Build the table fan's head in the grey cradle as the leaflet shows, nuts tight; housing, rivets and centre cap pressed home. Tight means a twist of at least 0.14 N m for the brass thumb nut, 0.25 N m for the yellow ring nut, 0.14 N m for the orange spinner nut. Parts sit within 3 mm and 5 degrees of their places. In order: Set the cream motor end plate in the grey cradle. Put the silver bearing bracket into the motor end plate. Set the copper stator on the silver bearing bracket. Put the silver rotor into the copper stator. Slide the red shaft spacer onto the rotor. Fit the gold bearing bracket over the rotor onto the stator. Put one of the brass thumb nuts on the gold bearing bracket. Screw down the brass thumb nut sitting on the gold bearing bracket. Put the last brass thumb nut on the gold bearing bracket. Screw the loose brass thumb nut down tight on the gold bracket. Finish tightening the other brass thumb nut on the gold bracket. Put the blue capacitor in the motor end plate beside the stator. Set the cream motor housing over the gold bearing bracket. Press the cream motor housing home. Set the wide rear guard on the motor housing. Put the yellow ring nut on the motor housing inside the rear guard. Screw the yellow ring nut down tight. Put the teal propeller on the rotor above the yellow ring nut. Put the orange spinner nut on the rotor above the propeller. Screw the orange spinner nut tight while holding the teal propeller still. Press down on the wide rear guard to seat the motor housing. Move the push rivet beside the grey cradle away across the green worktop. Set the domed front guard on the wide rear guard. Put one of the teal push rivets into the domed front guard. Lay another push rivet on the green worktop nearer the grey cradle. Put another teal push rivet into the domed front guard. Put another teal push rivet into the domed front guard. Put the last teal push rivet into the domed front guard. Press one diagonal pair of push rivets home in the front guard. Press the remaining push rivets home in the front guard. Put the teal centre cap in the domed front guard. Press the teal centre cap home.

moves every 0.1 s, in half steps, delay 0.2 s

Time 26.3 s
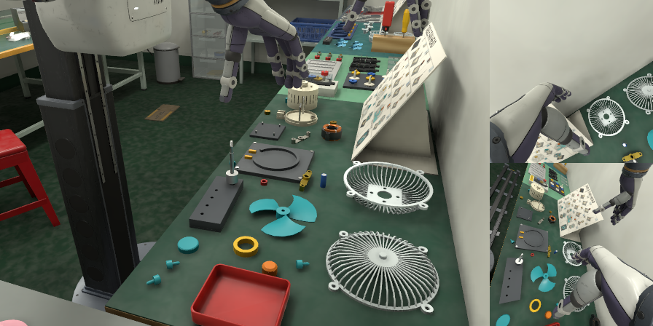C529 R504544393500600500575500566096t515488623i521606624m504606625r487607622l472604602e411495349 L561530430500600500405500532096t515512623i521394624m504394625r487394622l472396602e533511516

Li502500500r502544447l507556457
Lr502516459l505528452
Lr501502486l501504471
Lr500500498l500499493
L500502502t500495501i500507501m500506500r500500497l500500497
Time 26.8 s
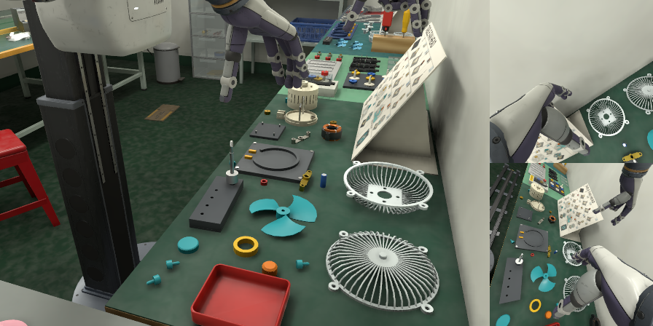C529 R504544393500600500575500566096t515488623i521606624m504606625r487607622l472604602e411495349 L561530430500600500405500532096t515512623i524395624m506394625r490460572l480463570e533511516

R500510500 L497508510500504500500t500488501i500515501m500512500l500500498
R500522502 L492516525500510500500t500488501i500514501m500512500
R500544502 L484530546500520500500t500487500i500511500m500512500
R502560502 L478542564500530500500t500488500i500511500m500512500
R500570502 L476550579500536500500t500487500i500511500m500512500
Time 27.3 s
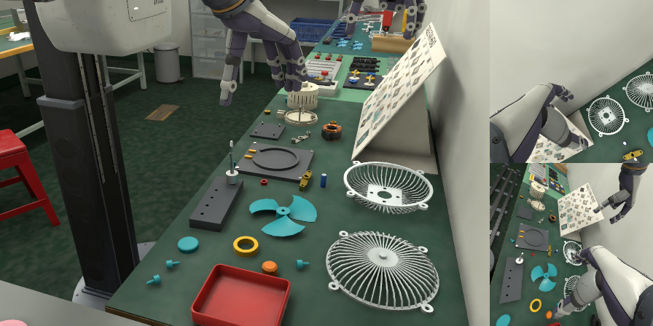C529 R504546393500600500576500566096t515488623i521606624m504606625r487607622l472604602e411496349 L560531433500600500406500535081t515502624i524408626m506404625r490460566l479461560e534513519

R500568504 L474554583500538502500t500487500i500511500m500512500e499544613
R500554502 L472554583500538502500t500488500i500505500m500512500e491540615
R500534502 L472554583500538502500t500496500i500505500m500505500e483536614
R500516500 L472556583500538502500t500498500i500504500m500505500
L472556585500538500500t500502500i500501500m500501500
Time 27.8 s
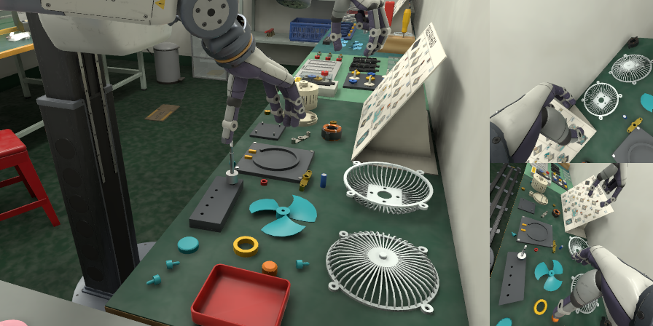C529 R505562394500600500576500566096t515488623i521606624m504606625r487607622l472604602e413499348 L553543451500600500421500561046t515484624i524423626m506422625r490460566l479461560e534524545

L472556585500536500500t500491499i499505499m500506499r500499499l500500499
R500500500 L472554585500538502500t500497500i500501500m500501500r500499500l501500500
L472554583500538502500t500490499i500507499m500505499r500500499l500500499
R500500500500498500500 L472556583500538500500t500502500i500499500m500498500r500500501l500500501
L472556583500538500500i500499500
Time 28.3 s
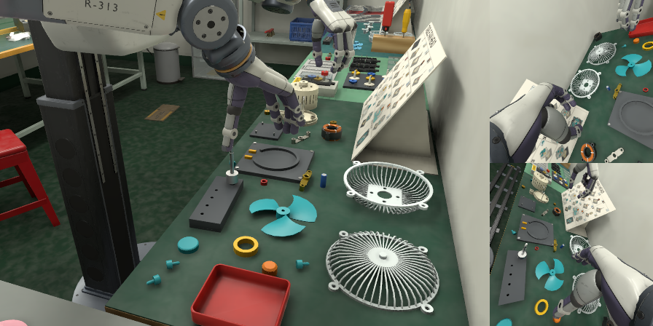C529 R505564394500600500576500565096t515488623i521606624m504606625r487607622l472604602e413499348 L546558473500600500446500584034t515478624i523428625m506428625r490460566l479461559e525531573

L472554583500536502500
L472554583500536502500
L472556583500538500500
L472556583500538500500
L472556585500538500500l500500499
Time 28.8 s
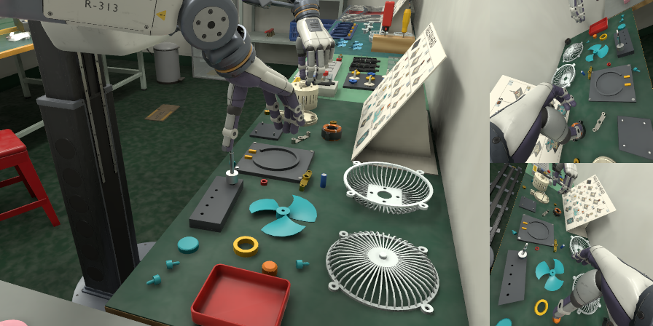C529 R505564394500600500575500566096t515488623i521606624m504606625r487607622l472604602e413499348 L539572494500600500476500597037t515479624i523427625m506427625r490460567l479461560e510530596

L474556585502538500500
L474556583502538500500
L474554579500538502500
L475548573500534502500
L481536556500526500500
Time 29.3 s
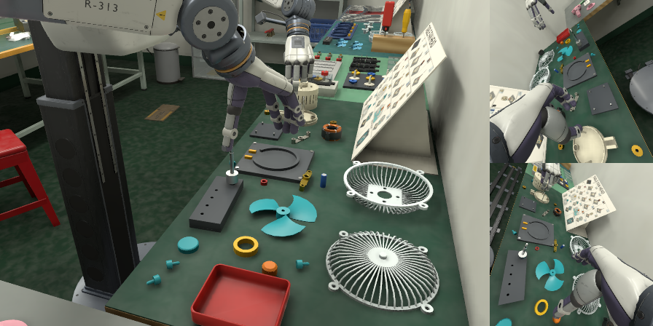C529 R505564394500600500575500566096t515488623i521606624m504606625r487607622l472604602e413499348 L531586516501600500509500600037t515479624i523427625m506427625r490460567l478461559e497523609

L488524537500518500500
L496512517
L499504506
hold
hold
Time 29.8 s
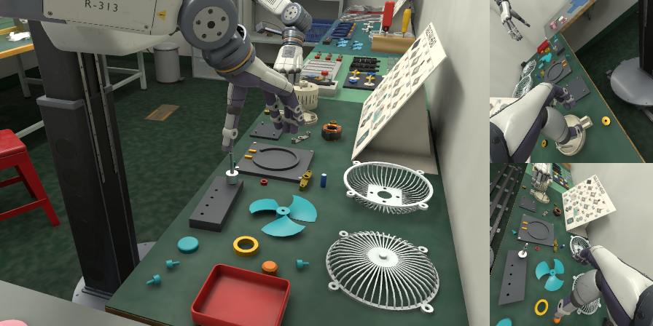C529 R504564394500600500575500566096t515488623i521606624m504606625r487607622l472604602e413499348 L527594528500600500529500596037t515479624i523427625m506427625r490460567l478461559e492520613

hold
L502508500
L502516500
L502530502502502500500
L504538504
L502542502
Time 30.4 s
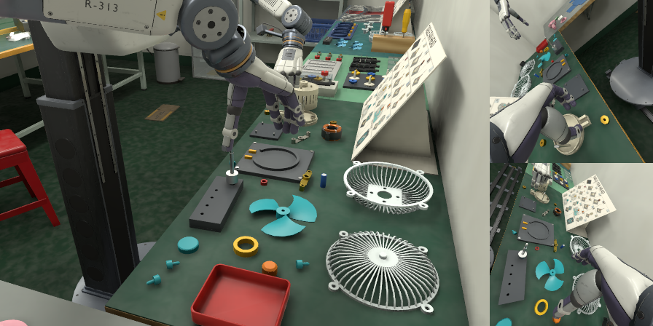C529 R505564394500600500575500566096t515488623i521606624m504606625r487607622l472604602e414499348 L527596528500600500529500596037t515479624i523427625m506427625r490460567l478461559e492521613

L500540500
L500532500
L500522500
L500512500
hold
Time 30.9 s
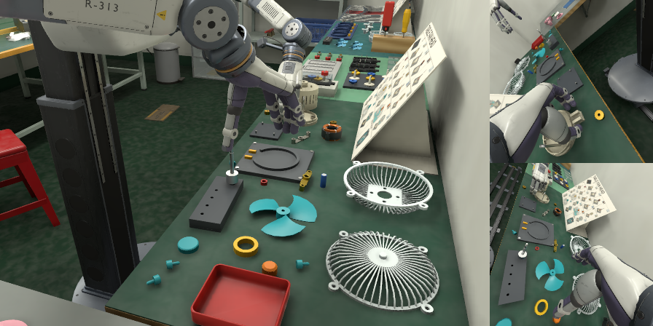C529 R505564394500600500575500566096t515488623i521606624m504606625r487607622l472604602e414499348 L528606529500600501529499596037t515479624i523427625m506427625r490460567l478461559e494526611

hold
L500500500t500496500i500505500m500504500
hold
Lm500504500
Lt500497500i500505500m500504500
Lt500497500i500505500m500504500
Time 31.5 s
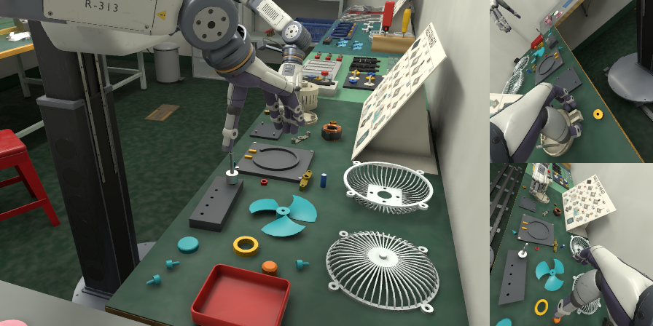C529 R505564394500600500575500566096t515488623i521606624m504606625r487607622l472604602e414499348 L527607529500600501529499596032t515477624i524431625m506429625r490460567l478461559e494526610

Lm500504500
Lt500497500i500505500m500504500
Lt500497500i500505500m500504500
Lt500497500i500505500m500504500
Lt500501500i500500499m500504500
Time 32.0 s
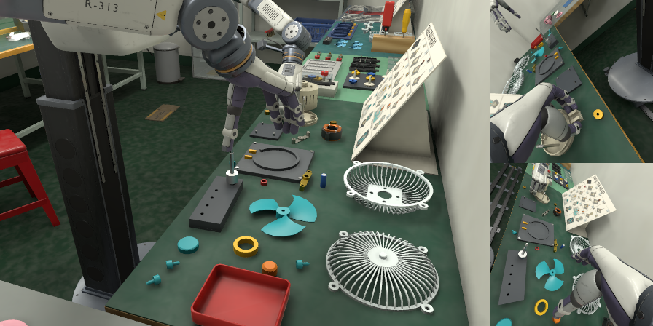C529 R505564394500600500575500566096t515488623i521606624m504606625r487607622l472604602e414499348 L527607529500600501529499596022t515473624i524437625m506435625r490460567l478461559e494526610

Li500499499m500504500
Lt500493499i499505499m500502499r500500499
Lt502478494i498512497m500507496r500500497l501500498
Lt503467487i497518494m499513493
Lt504465485i497518493m499515493r500500497l501499497
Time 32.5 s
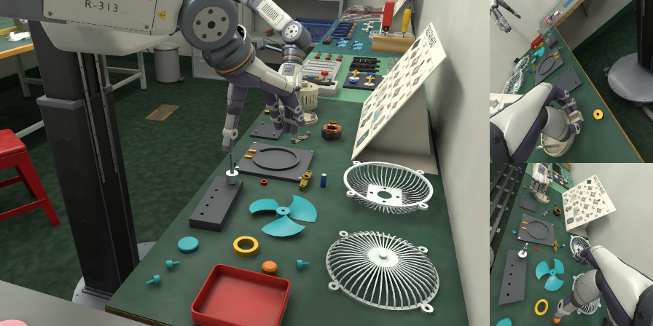C529 R505564394500600500575500566096t515488623i521606624m504606625r487607622l472604602e414499348 L527607529500600501529499596020t515474624i524438625m506439625r490460567l478461559e494526610

Li497519492r500500497
Lm500515493r500500497l501500498
Lr500500497l500500498
Lr500500497l500500498
hold
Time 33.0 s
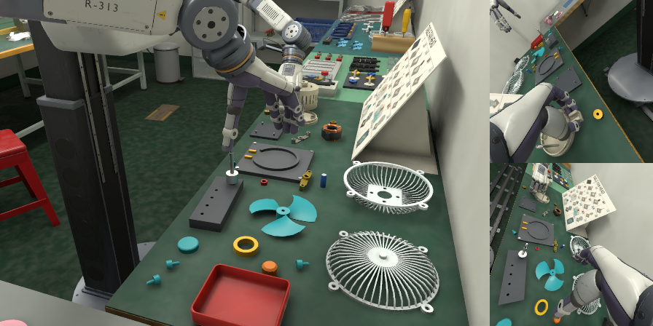C529 R505564394500600500575500566096t515488623i521606624m504606625r487607622l472604602e414499348 L527607529500600501529499596016t515470624i524440625m506439625r490460562l479460556e494526610

Lr500499497l500499498
hold
L500498500
L500496500r499499498l500499498
L500488498
L498478496
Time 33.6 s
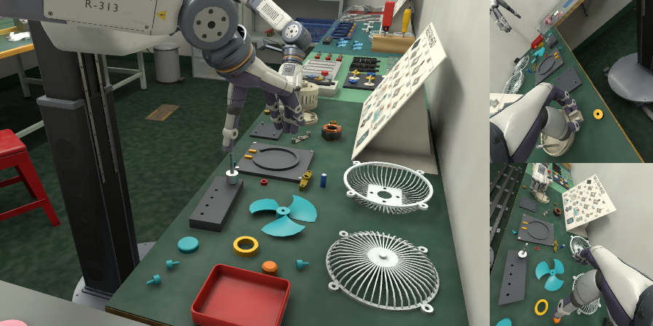C529 R505564394500600500575500566096t515488623i521606624m504606625r487607622l472604602e414499348 L527607529500600501529499596016t515470624i524440625m507439625r490459558l479459552e494526610

L494468482r500498499
L486460461
L478462438e521506486
L472470418
L467480407
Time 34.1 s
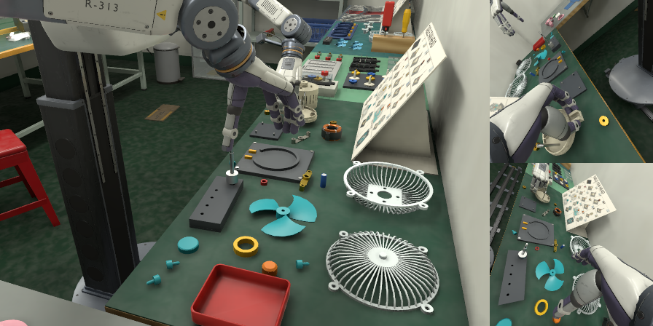C529 R505564394500600500575500566096t515488623i521606624m504606625r487607622l472604602e414499348 L526601525500600501529499596016t515470624i524440625m507439625r490457556l478458551e494525610

L464488403498502500500
L466494403
L466498405500502498500
L464500403
L464498403
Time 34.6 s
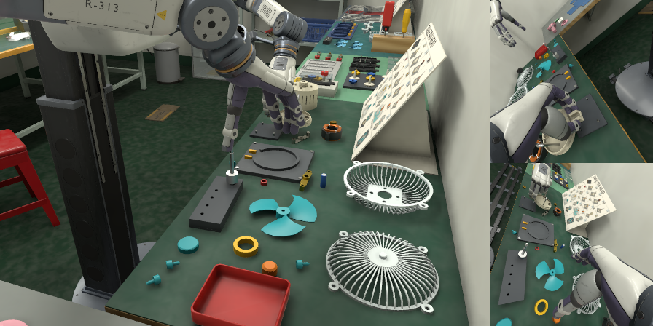C529 R505564394500600500575500566096t515488623i521606624m504606625r487607622l472604602e414499348 L518596502500600500530500595016t515470624i524440625m507439625r490457556l478458551e504535600

L466500405e538542420
L466502405498502500500
L467504407
L467508415
L475512432
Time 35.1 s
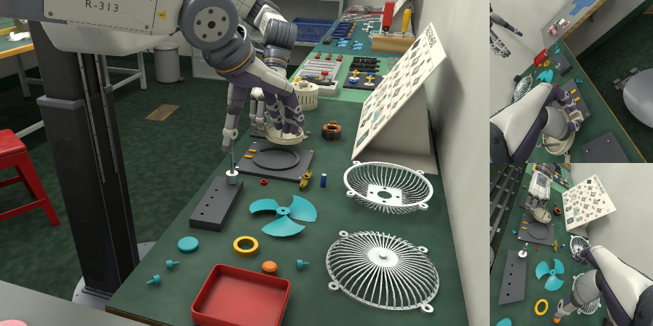C529 R505564394500600500575500566096t515488623i521606624m504606625r487607622l472604602e414499348 L510596477500600501531499595016t515470624i524440625m507439625r490457556l478458551e514547580

L484512455
L492508479
L497504492
hold
hold
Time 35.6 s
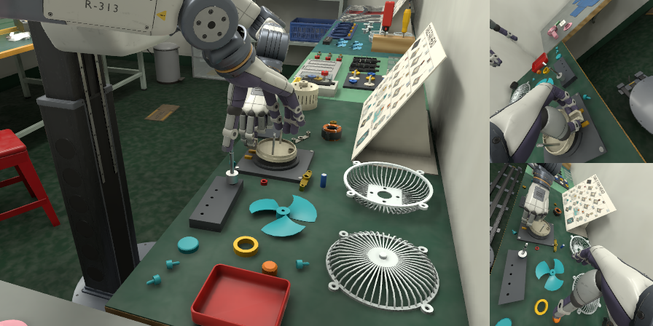C529 R505564394500600500575500566096t515488623i521606624m504606625r487607622l472604602e414499348 L504599462500600501532499595016t515470624i524440625m507439625r490457556l478458551e516554566

hold
L500500500500500498500
L498502500498498496500
L498506500498498496500
L496508502495496494500
L498508500
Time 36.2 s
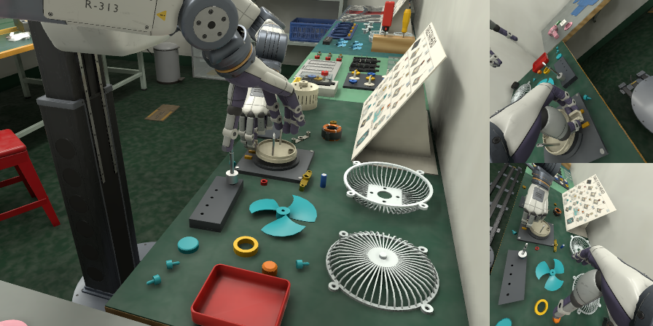C529 R505564394500600500575500566096t515488623i521606624m504606625r487607622l472604602e413499348 L504599462502600499531500595016t515470624i524440625m507439625r490457556l478458551e516554566

L498504500498498496500t505467486i497520492
L500502500
hold
L500500500
hold
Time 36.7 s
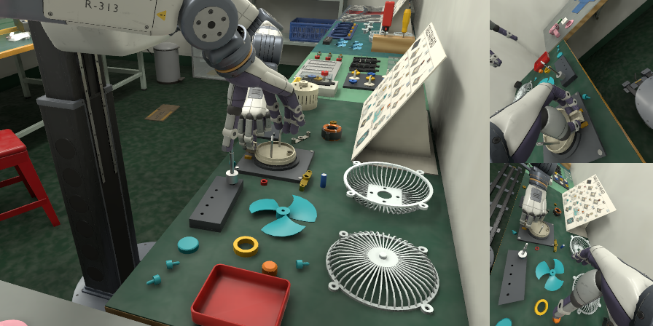C529 R505564394500600500575500566096t515488623i521606624m504606625r487607622l472604602e413499348 L504601462504600498529501596016t515471624i527441625m507439625r490457556l478458551e514555567

hold
L500500500498498498500t506466485m498516492
L500500498498494498500
L500502498500490498500
L500502498500490498500
L500502500500492498500
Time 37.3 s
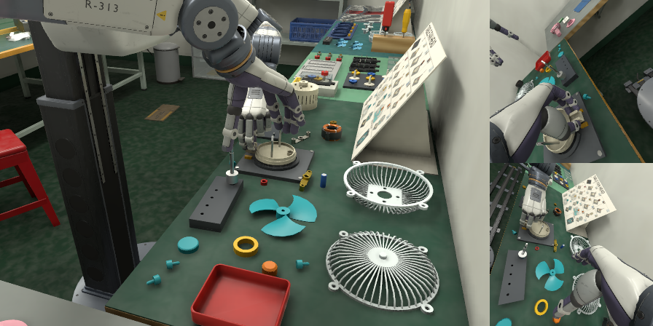C529 R505564394500600500575500566096t515488623i521606624m504606625r487607622l472604602e413499348 L504601462505600497527502596016t515471624i527441625m506439625r490457556l478458551e514556568

L500500500500494498500
L500502500t507466485
L498504500i493520491
L498508500
L500510500
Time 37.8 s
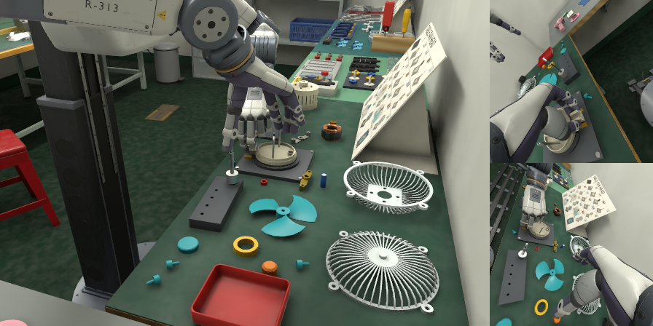C529 R505564394500600500575500566096t515488623i521606624m504606625r487607622l472604602e413499348 L504602462507600497521501598016t517471624i527441625m506439625r490457556l478458551e513557568

L500510500m500514493
L500500500
hold
hold
L500500500t503466486
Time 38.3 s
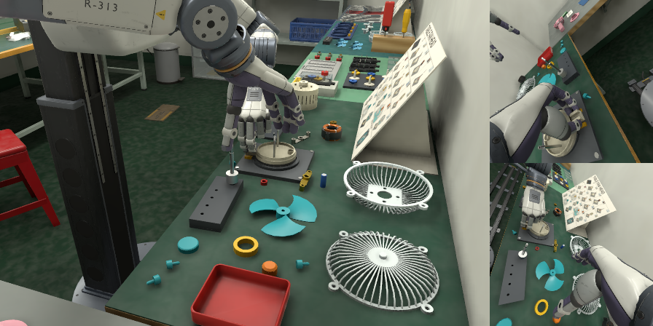C529 R504564394500600500575500566096t515488623i521606624m504606625r487607622l472604602e413499348 L504602462507600497521501598016t518471624i525440626m506440625r490457556l478458551e512557568

hold
hold
L502498500
L502496500500504500500
L502496500500508500500
L500498500500510500500
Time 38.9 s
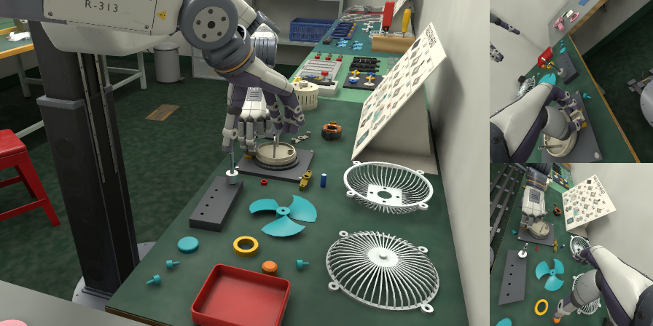C529 R505564394500600500575500566096t515488623i521606624m504606625r487607622l472604602e413499348 L504602462507600498521501598016t518471624i525440626m506440625r490457556l478458551e512557568

L502498500500512500500
L502498500500512500500
L502500500500512500500t502466485m499513494
L500500500500510500500
hold
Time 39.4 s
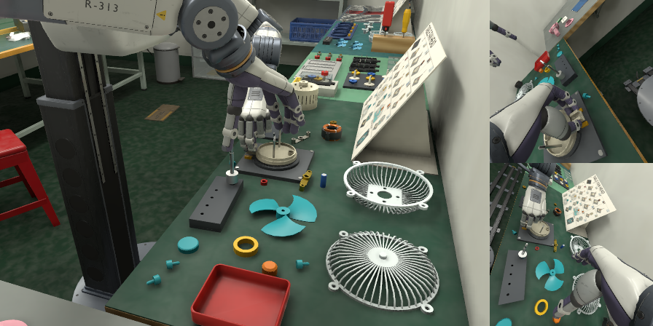C529 R505564394500600500575500566096t515488623i521606624m504606625r487607622l472604602e413499348 L505602462506600497530501595016t518471624i525440626m506440625r490457556l478458551e514556567

hold
hold
L500500498
L500504498
L500508498
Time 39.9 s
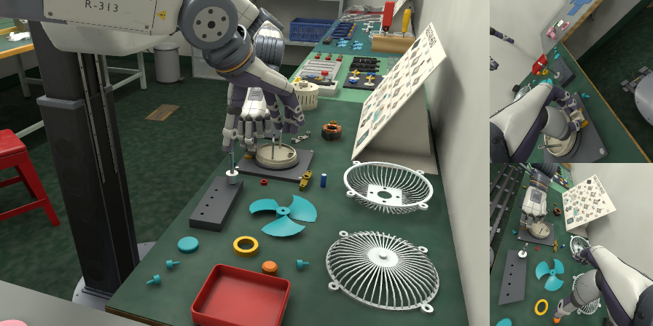C529 R505564394500600500575500566096t515488623i521606624m504606625r487607622l472604602e413499348 L505602462506600497534501594016t517471624i525440626m505440625r490457556l478458551e515555567

L502508500
L502508500
L500510500502500502500
hold
L500500500500500500500
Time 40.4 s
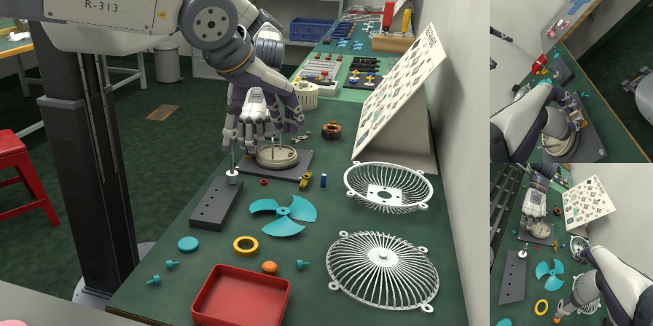C529 R505564394500600500575500566096t515488623i521606624m504606625r487607622l472604602e413499348 L505603462506600497534501594016t517471624i525441625m505440625r490457556l478458551e515556567

hold
L500498500
hold
hold
hold
